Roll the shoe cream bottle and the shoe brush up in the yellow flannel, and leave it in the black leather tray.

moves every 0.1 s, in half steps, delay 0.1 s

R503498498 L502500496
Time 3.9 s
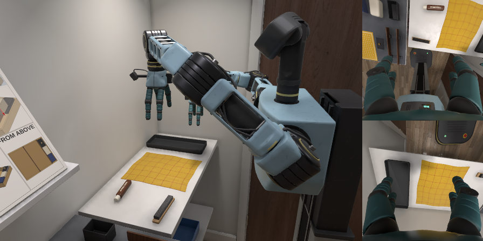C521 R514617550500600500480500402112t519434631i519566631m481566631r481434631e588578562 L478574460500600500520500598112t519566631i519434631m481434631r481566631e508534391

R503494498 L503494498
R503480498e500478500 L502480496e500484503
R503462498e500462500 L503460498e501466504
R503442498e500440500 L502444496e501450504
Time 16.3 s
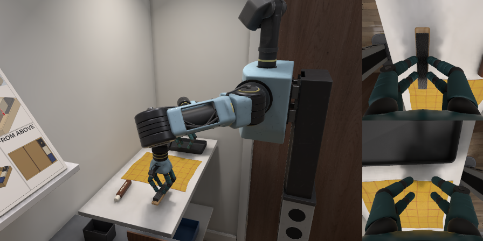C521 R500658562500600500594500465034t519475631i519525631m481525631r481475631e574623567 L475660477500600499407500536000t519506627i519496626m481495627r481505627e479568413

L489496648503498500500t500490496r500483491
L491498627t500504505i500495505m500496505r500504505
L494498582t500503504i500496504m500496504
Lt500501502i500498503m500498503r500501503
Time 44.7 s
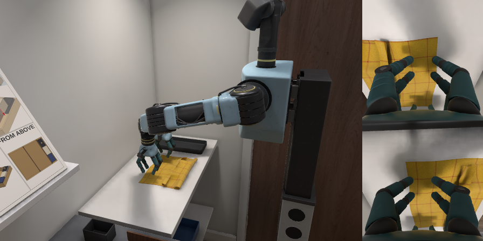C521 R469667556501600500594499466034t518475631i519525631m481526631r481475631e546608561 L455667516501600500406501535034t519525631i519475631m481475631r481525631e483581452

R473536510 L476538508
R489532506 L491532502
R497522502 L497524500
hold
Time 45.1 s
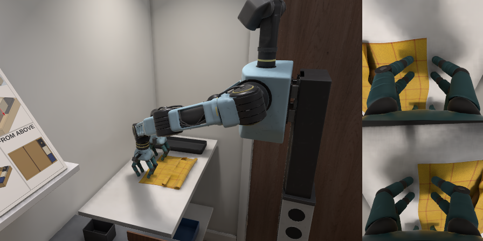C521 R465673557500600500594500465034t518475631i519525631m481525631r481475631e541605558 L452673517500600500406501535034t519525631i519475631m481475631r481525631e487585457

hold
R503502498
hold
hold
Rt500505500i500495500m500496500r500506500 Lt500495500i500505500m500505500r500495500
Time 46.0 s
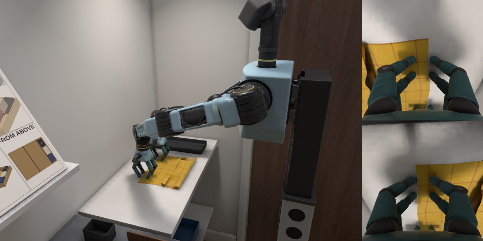C521 R465673557500600500594500466023t518481631i519520631m481521631r481481631e541605558 L452673517500600500406500535023t519519631i519480631m481479631r481520631e487586458

Rt500505500i500495500m500496500r500506500 L502500499t500495500i500505500m500505500
Rt500505500i500495500m500496500r500505500 Lt500495500i500505500m500505500r500495500
Rt500505500i500495500m500496500r500505500 Lt500495500i500505500m500505500r500496500
Rt500505500i500495500m500496500r500505500 Lt500495500i500505500m500505500r500495500
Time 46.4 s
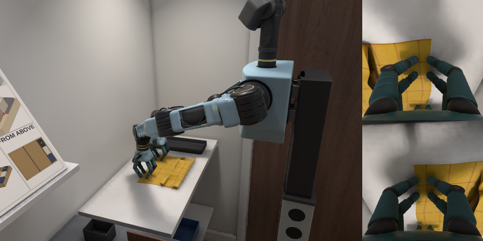C521 R465673557500600500594500466012t518487631i519515631m481517631r481487631e541605558 L452673518500600500406500535012t519513631i519485631m481484631r481514631e487586458

Rt500505500i500495500m500496500r500505500 Lt500495500i500505500m500505500r500495500
Rt500505500i500495500m500496500r500505500 Lt500495500i500505500m500505500r500495500
Rt500505500i500495500m500496500r500505500 Lt500495500i500505500m500505500r500495500
Rt500505500i500494500m500501500r500505500 L500500497t500495500i500505500m500505500r500495500
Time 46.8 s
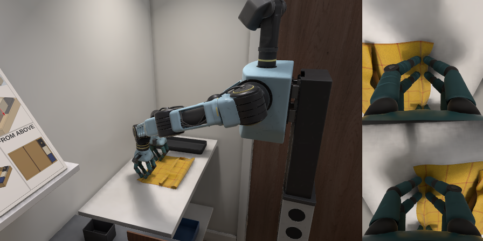C521 R465673557500600500594500466001t518493631i519511632m481512631r481493631e541605558 L452673518500600500406500535000t519507631i519490631m481489631r481510631e487585458

Rt500505500i500494499r500506500 Lt500495500i500505500m500506500r500495500
R503500500t500505500i500494500r500506500 L502500496t500494500i500506500m500506500r500495500
Rt500505498i500492497m500494498r500506497 Lt500495499i500505499m500505500r500495500
Rt500513493i500480490m500481492r500517490 Lt500498498i500503498m500507499r500494499
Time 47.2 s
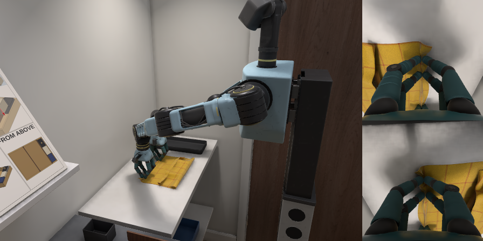C521 R465673557500600500594500466000t518495632i519510632m481514631r481498631e541605558 L452673518500600500406500535000t518506633i519490633m481492632r481507632e487585458

Rt500521488i500469481m500470485r500526482 Lt500498498i500503498m500508499r500493499
R503500500t500523486i500466478m500468482r500530479 Lt500491496i500512495m500509495r500491495
Lt500483492i500523488m500521488r500479488
L500500497t500476487i500533480m500530479r500469479
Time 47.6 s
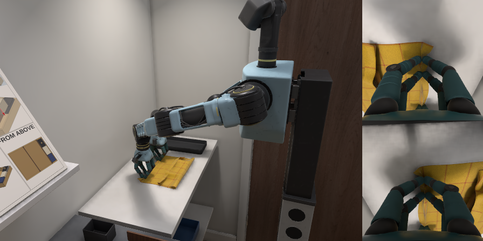C521 R465673557500600500594500465000t518498630i519507631m481512631r481498631e541605558 L452673518500600500406500535000t519506632i519490632m481494632r481506632e487585457

R502500499t500519488 Lt500475485i500535477m500531478r500469478
hold
L503500498
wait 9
R518476494 L517476492
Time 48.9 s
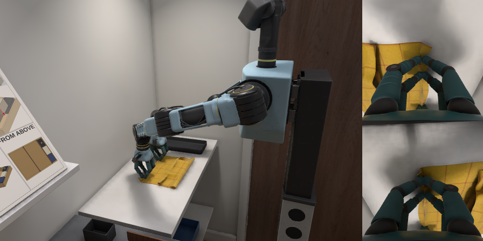C521 R465673557500600500594500465000t518498630i519507631m481512631r481498631e541605558 L452673518500600500406500535000t519506632i519491632m481495631r481505631e487585457

R536454485 L532454486
R556436478500500503500 L552436479501500502500
R571434474501500504500 L567432472501500504500
R584442469502500506500 L582440469503500508500
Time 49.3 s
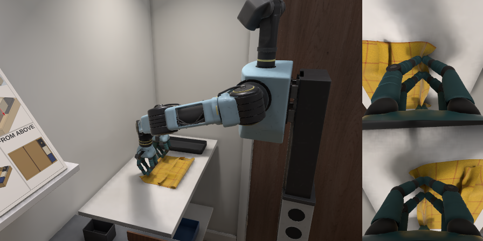C521 R473664554497600501594503465000t518498630i519507631m481512631r481498631e550611564 L460664514498600500406498535000t519506632i519491632m481495631r481505631e481578448

R595454466503500508500 L592452466504500509500
R602468463503500508500 L600468463504500509500
R604482462503500508500 L603482460503500508500
R604498462502500506500 L603498460502500506500
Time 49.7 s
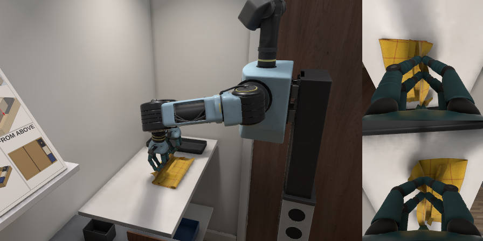C521 R487659549492600503594508466000t518498630i519507631m481512631r481498631e564618569 L473659510492600503407492535000t519506632i519491632m481495631r481505631e478572439

R598510464501500504500e583530507 L597512462501500504500
R588524467 L586524468
R574534472499500498500 L571534474i500534478
R559540478498500494500 L557538479499500496500
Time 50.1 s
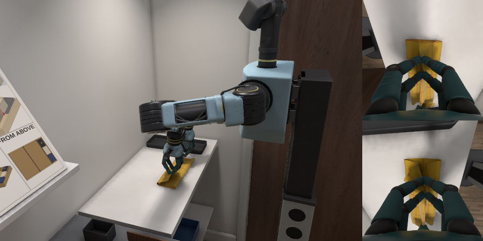C521 R501662544490599503593511466000t518498630i519507631m481512631r481498631e577622570 L487662504490599503407489535000t518505632i519491632m481495631r481505631e478573436

R548540481497500492500i500469479r500529479 L547538482497500492500t500477486m500530479r500471479
R536526485t500510493i500479487m500478489r500519487 L536526485t500486491i500524486m500520487r500480487
R527510490499500496500t500493499i500499496m500496497r500497497 L527510490t500504498i500503496m500499497r500501497
R518500494t500481501i500514500m500510501r500482500 Lt500517499i500488499m500484500r500516500
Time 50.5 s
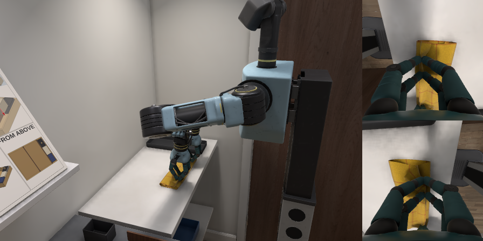C521 R508667541493600502594507465000t518495630i519507630m481511630r481496631e582623570 L493667502493600502406493535000t518506631i519491631m481494631r481505631e478576436

Rt500481501i500516501m500513501r500479500 L509498496t500518500i500485500m500483501r500518501
Lt500515500i500485501r500515501
Rm500506500r500491500 Lt500506500i500492500
Rm500502500r500498500 Lt500501500i500497500m500497500
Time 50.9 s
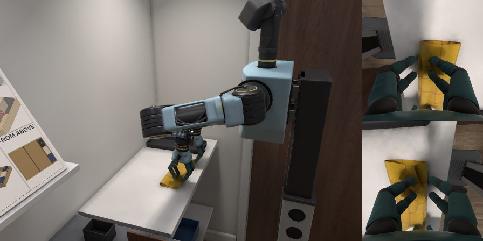C521 R509667541494600502594507465028t518477631i519522631m481523631r481477631e582623570 L494667502493600502406493535030t518524631i519477631m481478631r481522631e478576436

hold
hold
R490486490t500488500i500513500m500512500r500488500 L479476478e494476475
R476476481t500476500i500525500m500524500r500476500 L455454457e491460444
R464468472501500502500t500475500i500527500m500526500r500474500 L429444433e492450416
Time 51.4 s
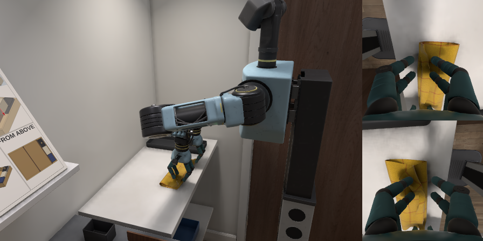C521 R507665540494600502594507465061t518460631i519537632m481537632r481463631e580623569 L490662498493600502407493535031t518523631i519476631m481477631r481523631e477573432

R459468466 L414448419e498452401
R455472464 L405456411e506458398
R451478462 L400462407e514468402
R447484460500500503500 L400466407500500500500e519472408
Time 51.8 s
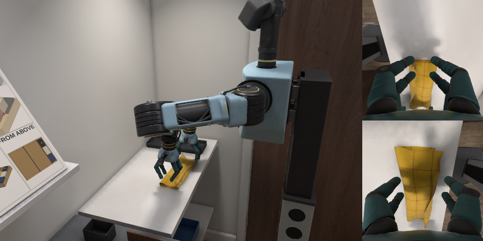C521 R500661535493600503594507465085t518450631i519551632m481550631r481450631e572623565 L477656486493600502407493535031t518523631i519476631m481477631r481523631e478567416

R446490458 L405470411
R446494458 L432478433
R447496460 L462486463
R461496472
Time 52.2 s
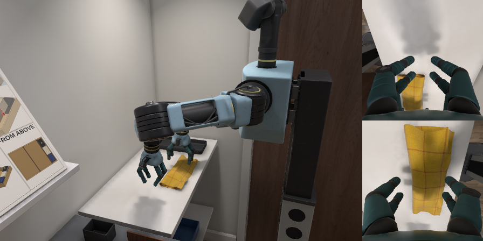C521 R490660527493600503594508465085t518449631i519551632m481551631r481450631e563621559 L464652474494600503407493535031t518523631i519476631m481477631r481523631e481564405

hold
R495498496
hold
hold
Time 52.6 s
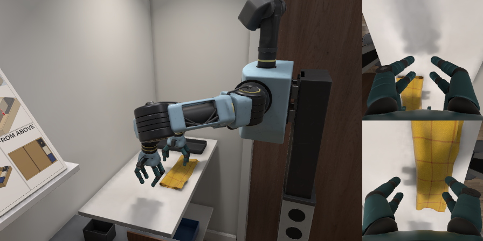C521 R488659526493600503593508465085t518449631i519551632m481551631r481450631e560621557 L464652474493600503407493535031t518523631i519476631m481477631r481523631e481563405

hold
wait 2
R502500503
hold
hold
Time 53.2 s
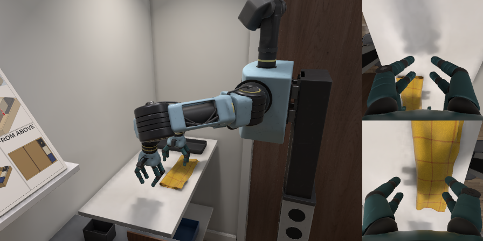C521 R488660526492600503593508465085t518449631i519551632m481551631r481450631e560621557 L464652473493600502407493535031t518523631i519476631m481477631r481523631e481563405

hold
R513518498497502492500t500502500i500497500m500498500r500502500
R521536494494502485500t500504500i500496500m500495500r500506500
R522548493494502485500t500502500i500497500m500498500r500502500
R518550494t500504500i500496500m500494500r500506500
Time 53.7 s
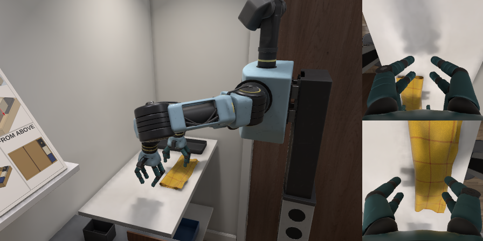C521 R490663526497600501593503465081t518452631i519549631m481548631r481452631e560621557 L464652473493600502407493535031t518523631i519476631m481477631r481523631e481563405

R510550497t500504500m500496500r500503500
R507546500t500505500i500496500m500495500r500505500
R504532499t500505500i500496500m500495500r500505500
Rt500505500i500496500m500495500r500505500
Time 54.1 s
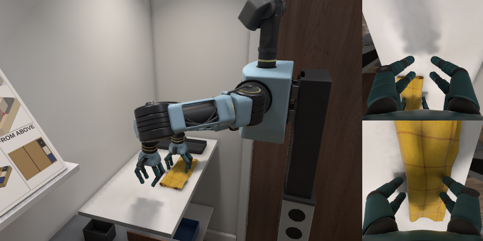C521 R492672525500600500593500464071t518457631i519545631m481543631r481457631e562622556 L464652473493600502407493535031t518523631i519476631m481477631r481523631e481563405

R503506500t500505500i500496500m500495500r500505500
Rt500505500i500496500m500495500r500505500
Rt500505500i500496500m500495500r500505500
Rt500505500i500496500m500495500r500505500
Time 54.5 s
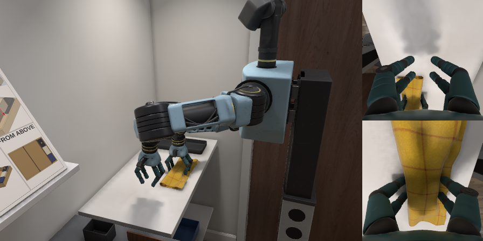C521 R492672525500600500593500464062t518462631i519541631m481538631r481462631e562622556 L464652473493600502407493535031t518523631i519476631m481477631r481523631e481563405

Rt500505500i500496500m500495500r500505500
Rt500505500i500495500m500495500r500505500
Rt500505500r500505500
Rt500505500i500495500m500495500r500505500
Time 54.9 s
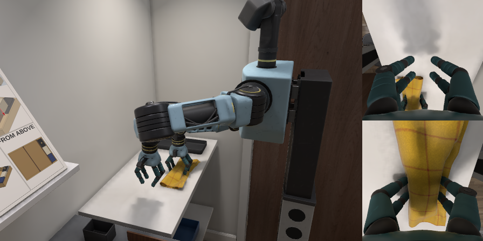C521 R492672525500600500593500464054t518467631i519537632m481536631r481466631e562622556 L464652474493600502407493535031t518523631i519476631m481477631r481523631e481563405

Rt500505500
Rt500501500m500500499r500505500
hold
Rr500505500
hold
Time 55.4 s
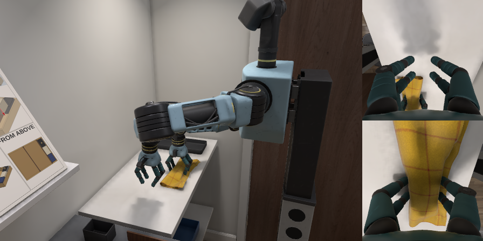C521 R492672525500600500593500464054t518467631i519537632m481538631r481467632e562622556 L464652473493600502407493535031t518523631i519476631m481477631r481523631e481563405

Ri500500499m500500501r500505500
hold
Rm500499500r500501499
Rt500505499i500492499m500491499r500507498
Rt500509498i500485499m500484498r500514497
Rt500512497i500480497m500480497r500519496
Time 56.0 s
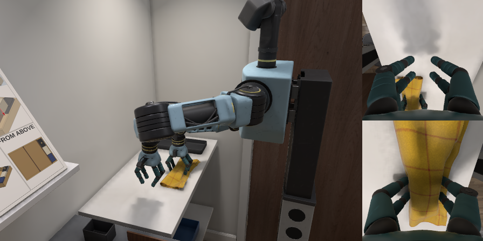C521 R492673525500600500593500464054t518468631i519538631m481538631r481468631e562622556 L464652473493600502407493535031t518523631i519476631m481477631r481523631e481563405

hold
hold
R501480502
R498462504500502500500e493498498
